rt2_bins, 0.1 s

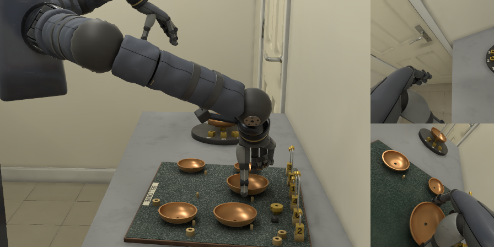R 384 -560 35, 0 0 -100, 65 76 0, 96, tips 15 -10 124, 24 101 126, 7 103 126, -10 40 66, -22 39 60. L 484 105 247, 0 0 -100, -100 0 0, 96, tips 15 12 123, 21 -106 124, 4 -106 125, -13 -107 122, -28 -104 102. Base. Camera -248 -1460 491, 45 85 -29, 88 -47 0

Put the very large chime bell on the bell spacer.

0 128 128 128 128 128 128 47 128 134 128 128 122 128 128 122 128 128 128 128 128 128 128 128 128 128 128 128 128 0 128 128 128 128 128 128 128 128 128 128 128 128 128 128 128 128 128 128
